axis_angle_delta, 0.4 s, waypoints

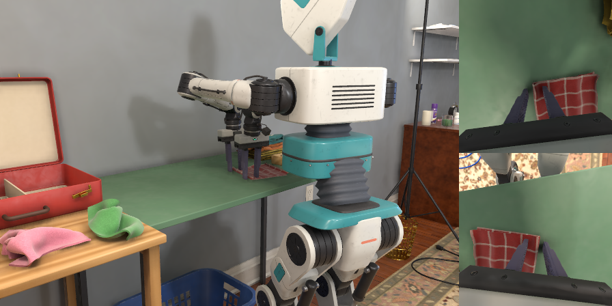R 352 109 14, 9 -3 -100, 1 100 -3, 40. L 481 109 15, -5 -3 -100, -1 -100 3, 39. Base. Camera -975 870 421, 87 -44 -20, -45 -89 0

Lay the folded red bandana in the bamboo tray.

right position: 0.0 -0.4 -0.3; rotation: 0.87 -0.50 -0.03 0.4; gripper: 3.1
left position: 0.0 -0.3 -0.3; rotation: -0.12 0.99 0.09 0.1; gripper: 2.9
base: 0.0 0.0 0.0
